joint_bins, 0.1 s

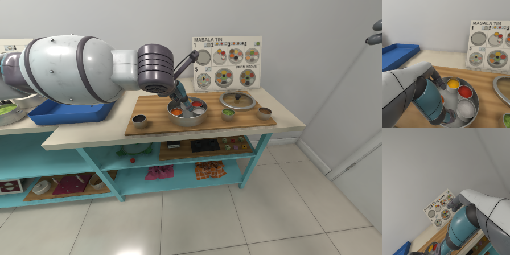R joints 67 65 9 137 -101 62 -83, 593 -226 1213, 29 90 -32, 95 -30 5, 119, tips 21 -14 152, 30 130 154, 6 130 155. L joints 132 58 -91 131 50 -89 132, 717 181 957, 37 -35 -86, -67 -74 1, 40, tips 22 -16 153, 22 -99 155, 9 -55 85. Torso joints 286. Camera 257 23 1244, 73 20 -65, 27 -96 0

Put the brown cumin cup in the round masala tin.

129 128 128 128 128 128 129 255 128 128 128 128 128 128 128 128 128 127 121 129 124 128 133 125 98 128 128 128 128 128 128 128 128 130 127
